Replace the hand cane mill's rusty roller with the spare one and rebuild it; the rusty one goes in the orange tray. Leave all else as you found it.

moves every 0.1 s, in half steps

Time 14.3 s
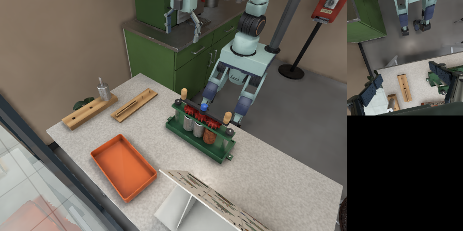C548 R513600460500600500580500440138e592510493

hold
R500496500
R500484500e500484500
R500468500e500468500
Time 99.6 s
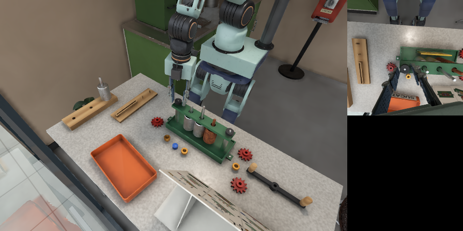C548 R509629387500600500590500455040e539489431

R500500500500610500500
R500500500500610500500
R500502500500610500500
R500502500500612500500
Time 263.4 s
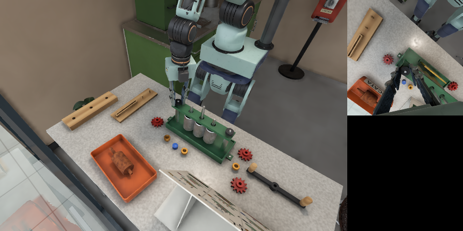C548 R509631388500600501599500514028e539490429

R500500492497616500500
R498500491499616501500
R498500491499616501500
R498500491499616501500
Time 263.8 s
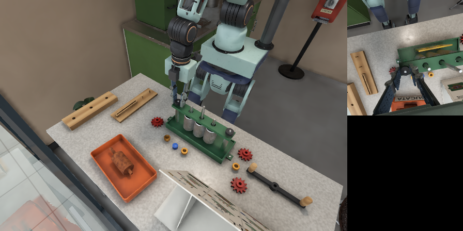C548 R509631388501600501575500433028e543490425

R496500493499616501500
R496500493499616501500
R495500494499616501500
R496500496499616501500
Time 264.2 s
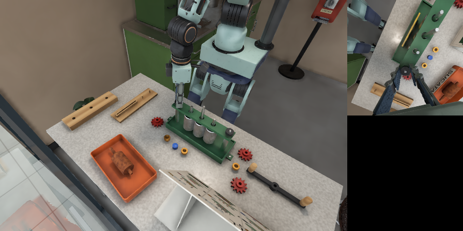C548 R509631387501600501497501400028e548490422

R496500496499616501500
R496500496499618501500
R496500498500618503500e531506475
R496500498501616501500
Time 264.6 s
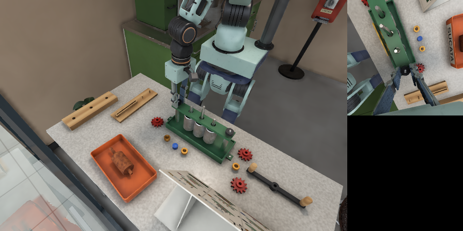C548 R509631387501600500428501430028e553491417

R497500500500614500500
R497500500500616500500
R500500500500616500500
R500500500500616500500
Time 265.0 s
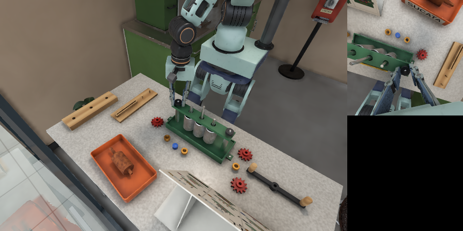C548 R509631387500600500400500509029e559493412

R501500501500618500500
R503500500500592500500
R503500500501546499500
hold
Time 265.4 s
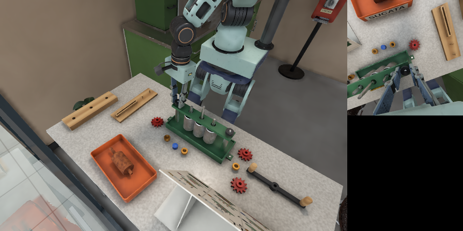C548 R508631387500600500433500574029e564495408

hold
R503500500500530500490
R501500501500556500500e524514479
R501500499500542500500
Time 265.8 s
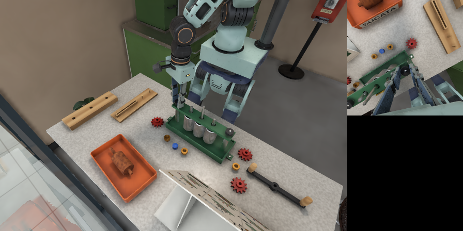C548 R508631387500600500450500586028e566497405

R503500500500518500500
hold
hold
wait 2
R503500500499502499516
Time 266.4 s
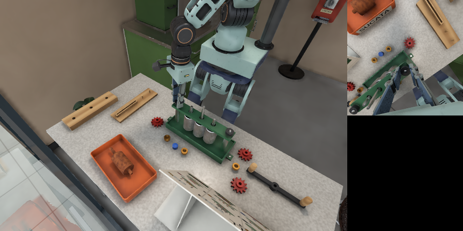C548 R508631387499600500456500590028e567497404

hold
hold
hold
hold
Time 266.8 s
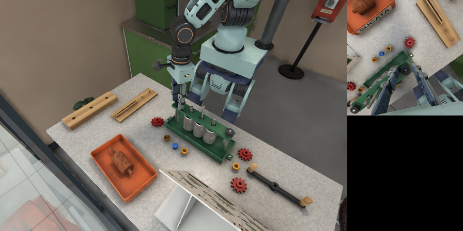C548 R508631387500600500456500590044e567497405

hold
R500486500e516502497
R500460500e538500501
R504444496500488500496e548498508
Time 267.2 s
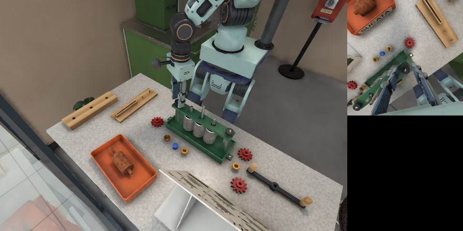C548 R508629387500600499456500590044e571497405

R513444488501468499500e543492518
R527448473503448500500e535482533
R545448454501436501500e532474547
R561452442500434500500e529476547
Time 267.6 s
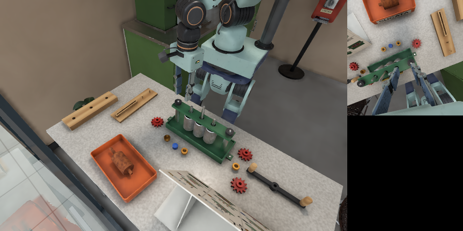C548 R514615381500600500428500570040e579493412

R569460433500436500500
R570472431500440500500
R573480429500442500500
R573490429501444499500
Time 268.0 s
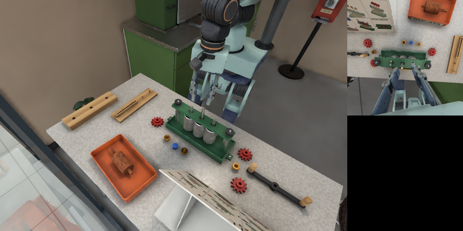C548 R528608368499600500406499535040e584491418

R573500426500444497500
R573512426499446499500
R572524430497446500500
R569538433499446499500
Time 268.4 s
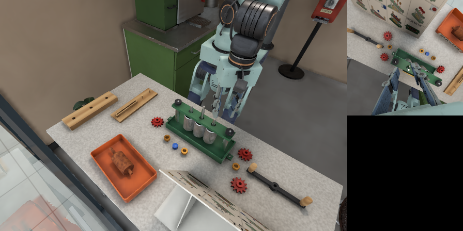C548 R546610350499600500401499488040e588495413

R563550435499448499500
R555562442499450499500
R551574452497452500500
R539584460497456500500
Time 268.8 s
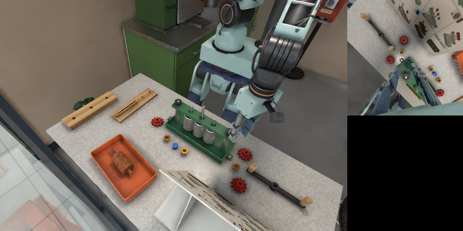C548 R559623338500600501413500451040e591503402

R532592466497462500500
R521598476499466499500
R515602484499468499500
R508590490497476500500
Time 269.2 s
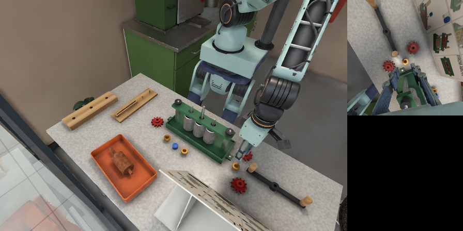C548 R565645332500600501429501429040e590514391

R502572496497482500500
R500546500497490500500
R499520501500496500500
hold
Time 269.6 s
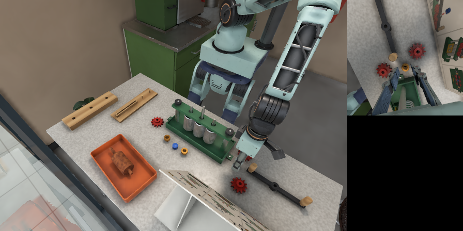C548 R565656332500600500436500423040e589520386

hold
hold
R499514499
R499528499
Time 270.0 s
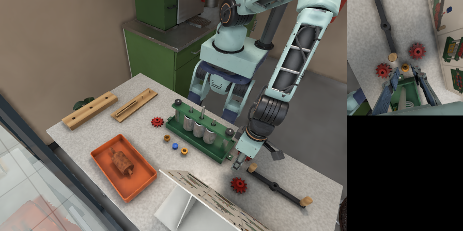C548 R565658332500600500436500423040e589521385

R500526500
R500512500
R500504500
hold
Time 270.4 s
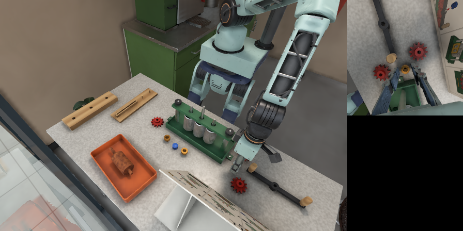C548 R565660332500600500436500423040e588523384

hold
R500500500500500500460
hold
hold
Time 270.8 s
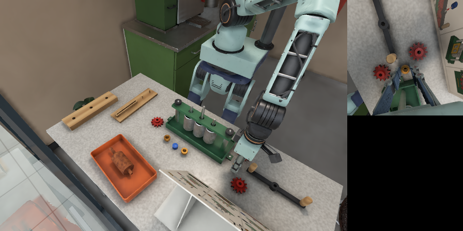C548 R565660332500600500436500423028e588523384

hold
hold
hold
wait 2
R500490500
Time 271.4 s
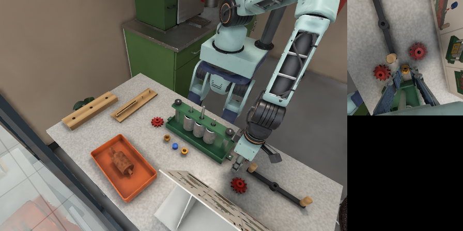C548 R565660332500600500436500423027e588523384

R500478500
R499452501
R497426506
R494408511500500500500
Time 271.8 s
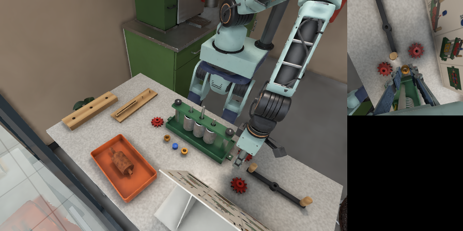C548 R565653332500600500436500423027e589517388

R489404515
R482404522
R476408530
R470414538
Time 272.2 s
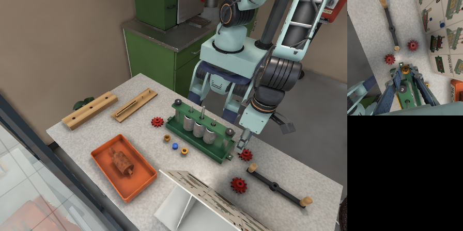C548 R561629337500600499436500423027e587504400

R462420548
R455432557
R448448565
R445472571
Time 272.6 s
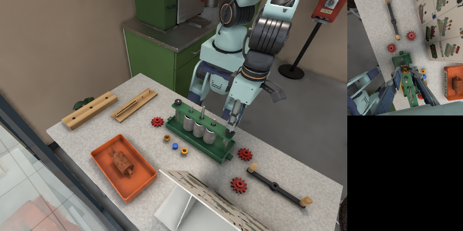C548 R551614349500600499436499423027e581493414

R445494568
R459518550
R477532529
R491526511
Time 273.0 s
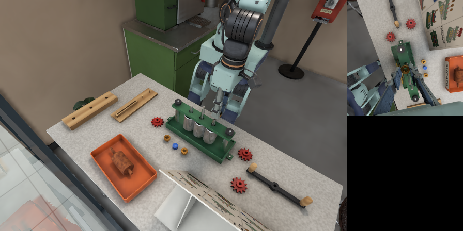C548 R542617360500600500436500423027e577490418

hold
hold
hold
R500504500
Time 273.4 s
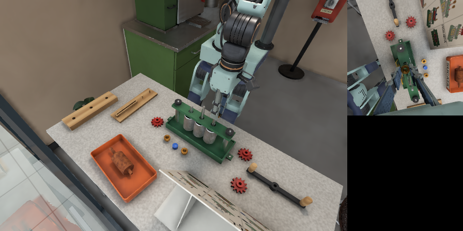C548 R542618360500600500436500423027e577490417

R499508499
R499514499
R500518500
R501514501
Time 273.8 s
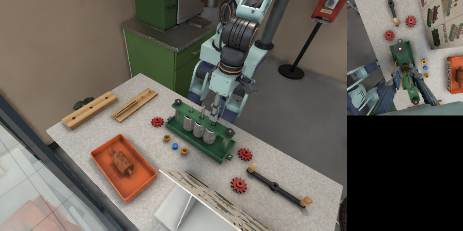C548 R542621360500600500436500423027e577491415

hold
hold
hold
R500512500
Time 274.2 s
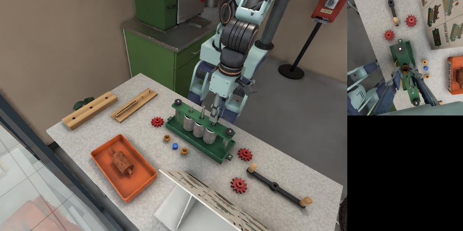C548 R542622360500600500436500423027e577492415

R500528500
R500534500
R500534500
R500528500
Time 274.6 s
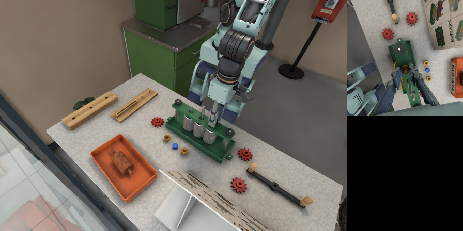C548 R542628360500600500436500423027e576494410

R500522500
R500512500
hold
hold
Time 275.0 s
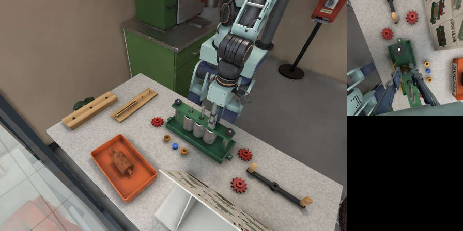C548 R542631360500600500436500423027e576495408

R500504500500500500513
hold
hold
hold
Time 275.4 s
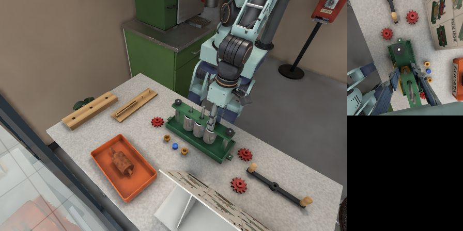C548 R542631360500600500436500423040e576496408

R500490500
R500476500
R500462500
R500454500
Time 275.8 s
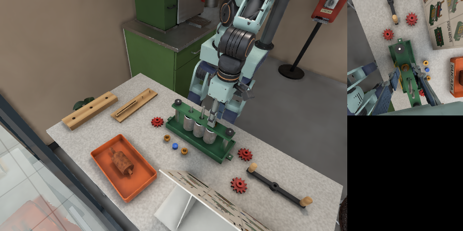C548 R542625360500600500436500423040e576493411

R487442501
R464428502
R437434505
R410458508
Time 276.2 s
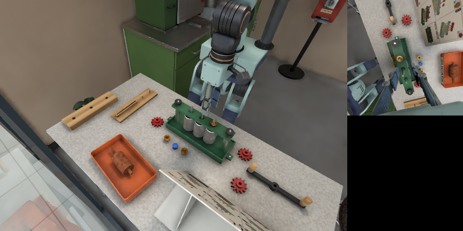C548 R532611361500600500436500423040e573489419

R396492507
R392522508e466526450
R400550509
R416572508
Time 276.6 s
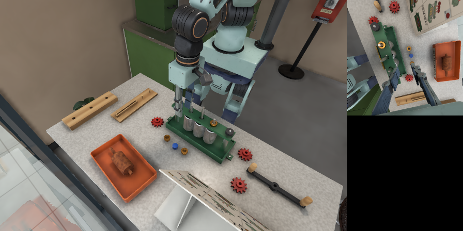C548 R510618363501600500436501423040e565494410

R435588505
R449600503
R463604501
R476610503
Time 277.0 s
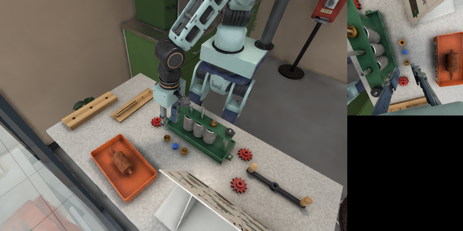C548 R500640364501600501436501423040e554506396

R487602501
R496582498
R499554499
R500522500
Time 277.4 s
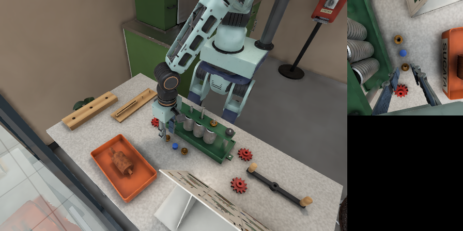C548 R498656364501600500436501423040e546516389

hold
hold
hold
R501516501
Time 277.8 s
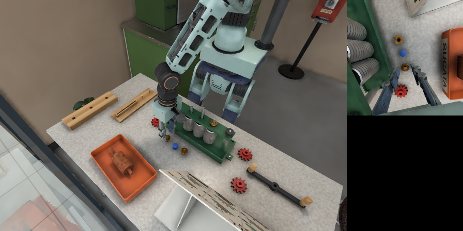C548 R498655364500600500436500423040e546516389

R501530501
R499526501
R499512501
hold
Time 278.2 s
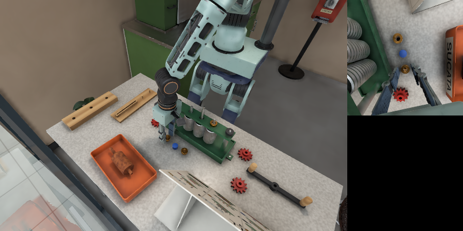C548 R498660364501600500436500423040e544519388

R501502499
hold
R500500500500500500460
hold
